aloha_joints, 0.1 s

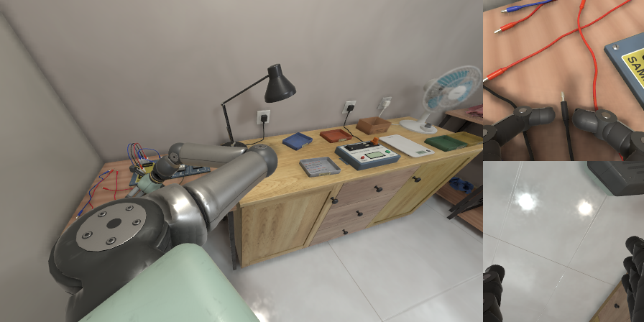R joints -9 107 -8 135 -66 1 45, 323 -411 -5, 0 0 -100, 0 100 0, 126, tips 0 -75 145, 23 74 147, 0 74 147, -23 74 147. L joints 80 3 102 119 40 -1 8, 125 689 12, -51 51 -70, 79 60 -13, 16, tips 0 18 129, 23 -102 129, 0 -16 131, -23 -101 131. Torso joints 602. Base. Head 45 38. Camera 114 61 552, 55 56 -62, 71 -71 0
[1.400, 0.047, 1.781, 2.076, 0.704, -0.015, 0.145, 0.13, 0.000, 0.018, 0.129, 0.023, -0.102, 0.129, 0.000, -0.016, 0.131, -0.023, -0.101, 0.131, -0.152, 1.869, -0.139, 2.351, -1.154, 0.010, 0.784, 1.00, 0.000, -0.075, 0.145, 0.023, 0.074, 0.147, 0.000, 0.074, 0.147, -0.023, 0.074, 0.147, 0.602, 0.000, 0.000, 0.000, 0.786, 0.664]

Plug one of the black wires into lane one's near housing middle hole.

[1.382, 0.074, 1.805, 2.051, 0.703, -0.039, 0.157, 0.13, 0.000, 0.018, 0.129, 0.023, -0.102, 0.130, 0.000, -0.016, 0.130, -0.023, -0.103, 0.129, -0.154, 1.869, -0.137, 2.350, -1.154, 0.009, 0.784, 1.00, 0.000, -0.075, 0.145, 0.023, 0.074, 0.147, 0.000, 0.074, 0.147, -0.023, 0.074, 0.147, 0.602, 0.000, 0.000, 0.000, 0.786, 0.664]
